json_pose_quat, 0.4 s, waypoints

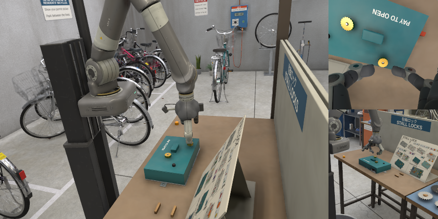R 436 -118 98, 1 2 -100, -1 100 2, 35, tips 0 -30 158, 30 124 158, 0 28 160, -30 124 157. Base. Camera 490 -1008 599, -15 91 -38, 99 12 -10
{"arm": {"position": [0.436, -0.118, 0.098], "rotation": [0.004, -0.006, 1.000, 0.008], "gripper": 0.035, "thumb": [0.000, -0.030, 0.158], "index": [0.030, 0.124, 0.158], "middle": [0.000, 0.028, 0.160], "ring": [-0.030, 0.124, 0.157]}, "base": [0.000, 0.000, 0.000]}

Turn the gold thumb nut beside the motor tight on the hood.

{"arm": {"position": [0.436, -0.118, 0.108], "rotation": [0.000, -0.115, 0.993, 0.007], "index": [0.030, 0.125, 0.157]}}
